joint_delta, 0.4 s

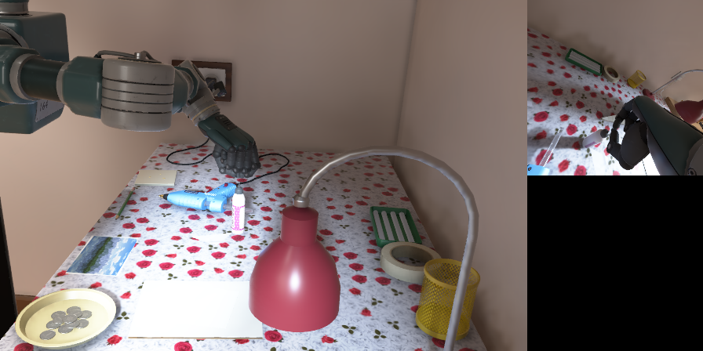R joints 91 25 -99 118 -131 103 -64, 496 -13 860, 8 -4 -100, 91 -41 9, 0, tips 18 36 106, 19 54 108, 6 45 65, -10 42 58, -22 41 52. Torso joints 591. Camera 587 -990 1249, -4 93 -36, 100 6 4

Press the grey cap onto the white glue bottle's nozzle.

R496498496497494496502500t501504498i501495497m500500499r499501499l500501499
